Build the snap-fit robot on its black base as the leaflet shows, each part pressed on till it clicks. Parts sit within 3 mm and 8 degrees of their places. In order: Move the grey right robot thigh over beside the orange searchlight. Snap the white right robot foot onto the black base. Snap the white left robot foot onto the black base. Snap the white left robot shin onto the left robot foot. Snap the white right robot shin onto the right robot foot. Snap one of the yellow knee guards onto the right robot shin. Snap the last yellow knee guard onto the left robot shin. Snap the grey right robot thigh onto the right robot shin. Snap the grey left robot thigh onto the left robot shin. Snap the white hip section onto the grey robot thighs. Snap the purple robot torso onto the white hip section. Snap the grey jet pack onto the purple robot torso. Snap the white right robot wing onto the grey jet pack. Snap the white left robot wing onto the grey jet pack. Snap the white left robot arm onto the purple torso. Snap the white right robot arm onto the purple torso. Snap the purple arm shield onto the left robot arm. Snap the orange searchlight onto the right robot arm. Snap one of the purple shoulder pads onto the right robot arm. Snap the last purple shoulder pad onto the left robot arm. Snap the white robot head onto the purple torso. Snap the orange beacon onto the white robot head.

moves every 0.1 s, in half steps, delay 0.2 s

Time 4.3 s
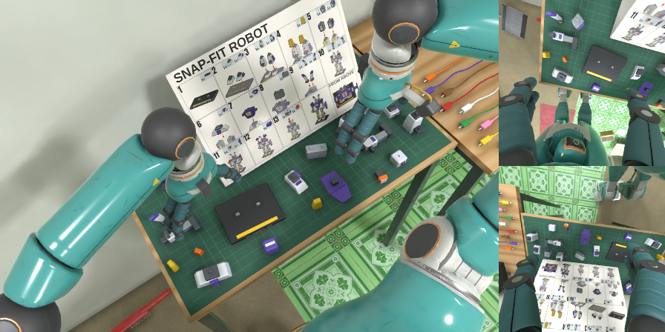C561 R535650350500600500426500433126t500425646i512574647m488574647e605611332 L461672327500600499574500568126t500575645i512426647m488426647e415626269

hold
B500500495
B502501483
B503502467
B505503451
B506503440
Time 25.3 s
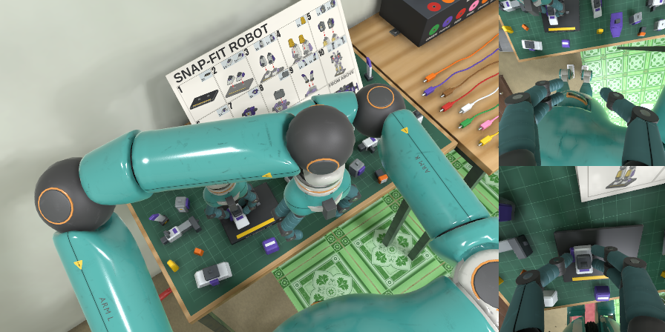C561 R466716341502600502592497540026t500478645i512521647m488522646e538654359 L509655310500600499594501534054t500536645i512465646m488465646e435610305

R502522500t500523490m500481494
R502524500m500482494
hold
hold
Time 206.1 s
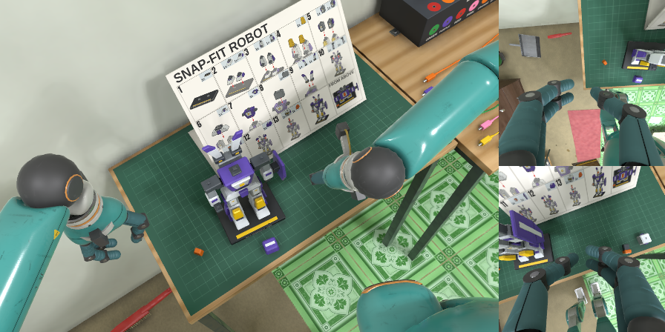C561 R522685346485589544597505523010t500486645i512514646m488513646e595623359 L427666308500600500591500542024t500521646i512481646m488480647e416610233

R585566530468524491500
R575564527474520493500
R559560521482514495500
R535554514490508496500
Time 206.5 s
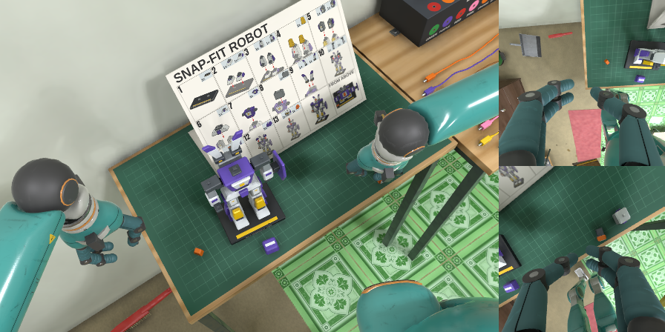C561 R542699352496598520600504502011t500486645i512514646m488513646e616628356 L427666307500600500591500542024t500521646i512481646m488480647e416610233

R512544507
R502524504
hold
R500502498
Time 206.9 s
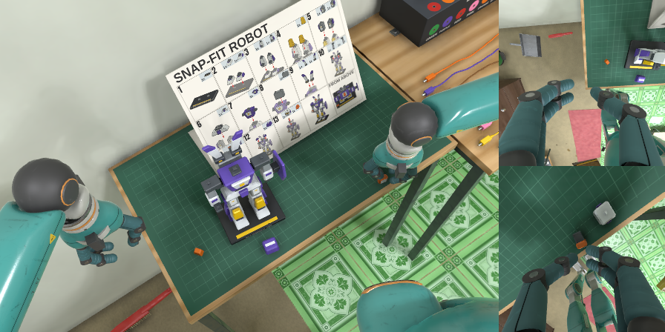C561 R550710355500599511600501495011t500486645i512514646m488513646e623632353 L427666307500600500591500542024t500521646i512481646m488480647e416610233

hold
hold
R500502500
hold
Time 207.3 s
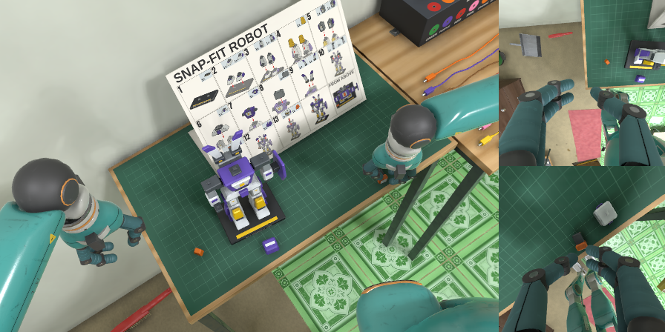C561 R550711355500599511600501495011t500486645i512514646m488513646e623632353 L427666307500600500591500542024t500521646i512481646m488480647e416610233

hold
Rt500491500i500509500m500509500
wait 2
Rm500504500
hold
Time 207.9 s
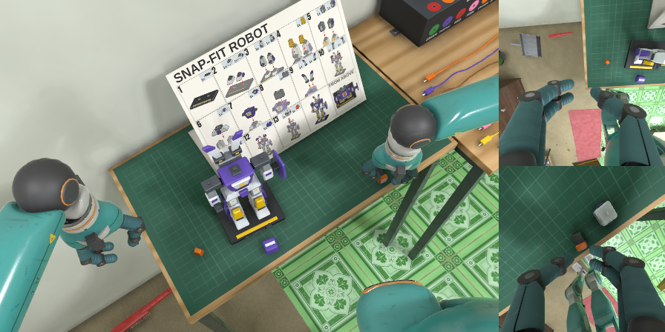C561 R550711355500599511600501495024t500478645i512520646m488520646e623632353 L427666307500600500591500542024t500521646i512481646m488480647e416610233

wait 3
R500508502
R500518504502502500500
R500526504504502500500
R500526504
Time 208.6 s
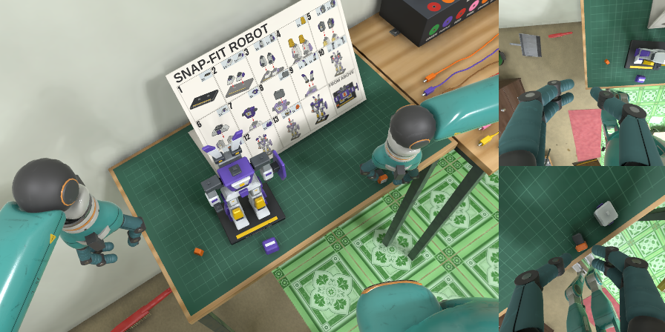C561 R550713355500599511600501495029t500477645i512523646m488522647e623632353 L427666307500600500591500542024t500521646i512481646m488480647e416610233

R500522504
R500516502
R500510500
R500504500
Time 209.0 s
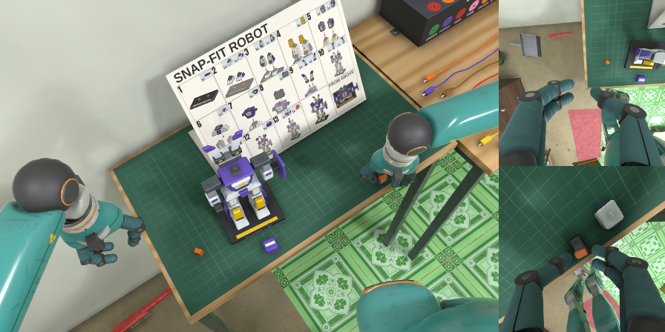C561 R550718356500599513600501494029t500477645i512523646m488523647e622636353 L427666307500600499591500542024t500521646i512481646m488480647e416610233

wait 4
Rt500507500i500492500m500492500
Rt500501500i500499500m500499500
R498498500t500504499i500497499m500496499
Rt500504500i500495500m500495500
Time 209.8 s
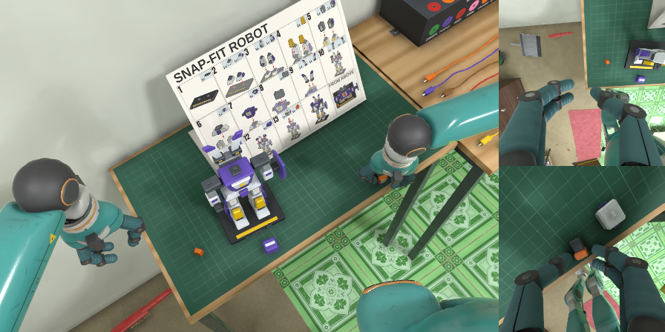C561 R550718356500599513600501494027t500478645i512522646m488522647e622636353 L427666307500600499591500542024t500521646i512481646m488480647e416610233

R500500500t500503500i500496500m500495500
Rt500503501
Rt500501501i500496500m500496500
Rt500502499i500498499m500499499
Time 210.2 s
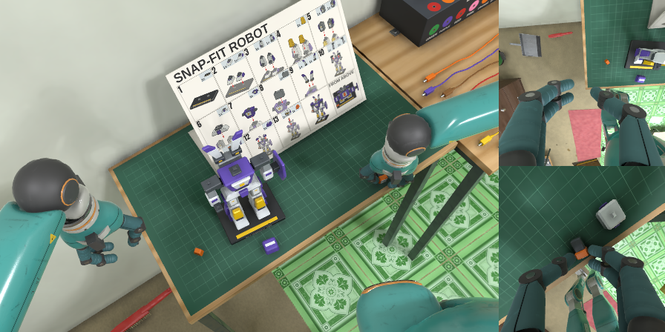C561 R550718356500599513600501494017t500483645i512517646m488516646e622636354 L427666307500600499591500542024t500521646i512481646m488480647e416610233

Rt500505497i500495498m500496498
Rt500509496i500494497m500495497
Rt500508497m500496498
Ri500493498m500497499
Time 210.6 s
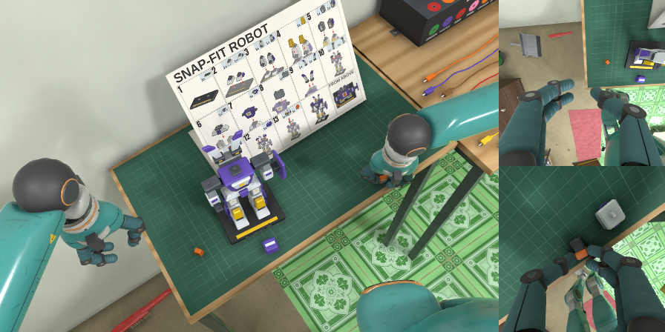C561 R550718356500599513600501494013t500484644i512516646m488512645e622636353 L427666307500600499591500542024t500521646i512481646m488480647e416610233

R498496500i500492497
R492474496i500491497
R479450489e486474507
R449440476m500499500e457476514
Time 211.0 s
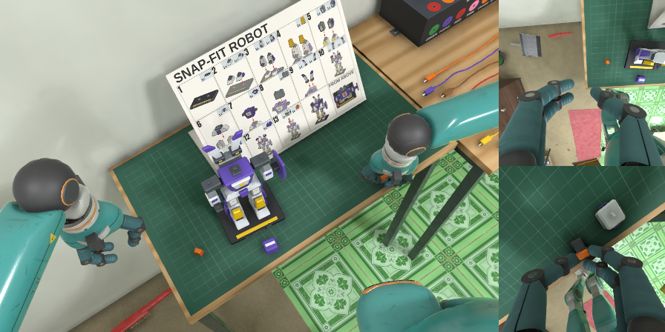C561 R550717356500599513600501494010t500486644i512517646m488509644e622636354 L427666307500600499591500542024t500521646i512481646m488480647e416610233

R416440462500498500500e423490520
R398444455e401496521
R394448453500496500500e391496515
R392448451e384492507
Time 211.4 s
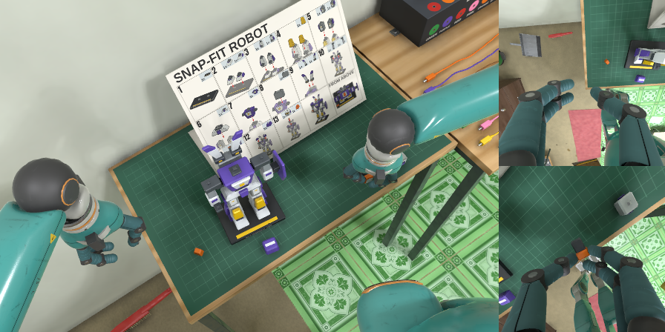C561 R537705350499599513600501495009t500486644i512517646m488508644e612632356 L427666307500600500591500542024t500521646i512481646m488480647e416610233

R392450451500496500500e384488499
R392452451498496502500
R392452451500496502500
R390452451500496502500
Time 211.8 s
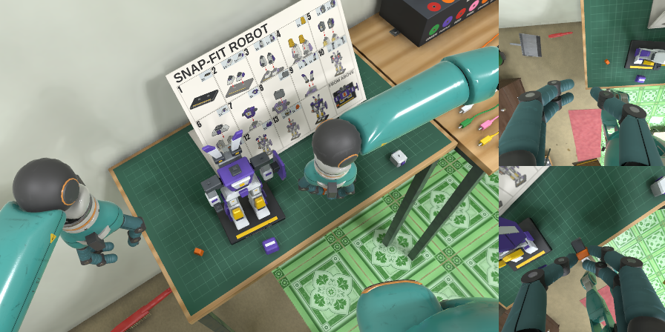C561 R513694339499599513600501498009t500486644i512517646m488508644e587630358 L427666307500600499591500542024t500521646i512481646m488480647e416610233

R390454449500496500500
R390456451500496500500
R392458453500496502500
R398466461500496502500
